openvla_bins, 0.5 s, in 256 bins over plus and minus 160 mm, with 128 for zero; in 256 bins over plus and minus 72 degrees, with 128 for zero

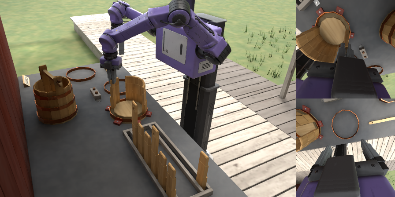R -171 -282 1489, -2 85 52, -43 -48 76, 94. L -177 -90 1290, 0 85 52, -97 -12 20, 8. Base. Camera 1595, 1 -85 -52

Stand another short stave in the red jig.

128 128 128 128 128 128 255 125 125 135 129 127 128 0 128 128 128
